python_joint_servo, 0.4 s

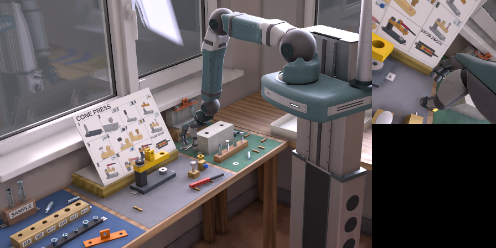R joints 78 78 95 -31 8, 189 -523 108, 8 -1 -100, 10 -99 2, 49, tips 15 15 124, 24 79 125, 6 78 125. Torso joints 882. Base. Camera 1152 1265 1070, -43 -81 -39, -87 49 -5
arm.servo_j([1.366, 1.355, 1.666, -0.545, 0.132])
arm.gripper.move(0.049)
arm.move_thumb(0.015, 0.015, 0.124)
arm.move_index(0.024, 0.079, 0.125)
arm.move_middle(0.006, 0.078, 0.125)
torso.move(0.882)
base.move(0.000, 0.000, 0.000)

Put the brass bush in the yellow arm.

arm.servo_j([1.469, 1.460, 1.546, -0.509, 0.008])
arm.move_thumb(0.015, 0.015, 0.125)
base.move(0.000, 0.000, -0.001)
